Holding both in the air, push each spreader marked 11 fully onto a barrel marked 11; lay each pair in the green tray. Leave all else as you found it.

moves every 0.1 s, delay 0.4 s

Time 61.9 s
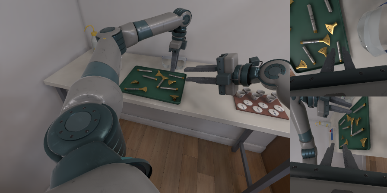C541 R538576376432538563527593474030e604567252 L537604432499600500542500591024e463549392

L500519498500500499500
L500521498
L500519498
L500515498
L500510498
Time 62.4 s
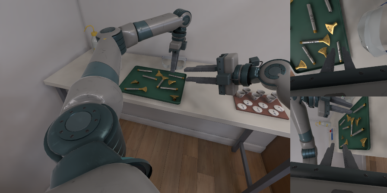C541 R538575376432538563527593474030e604567252 L537606432499600500542500591024e462550392

L499506499
hold
L499500499
hold
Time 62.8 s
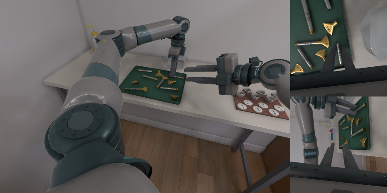C541 R538576376432538563527593474030e604567252 L537612432500600500542500591024e462552392

L500498498500500500476
hold
hold
hold
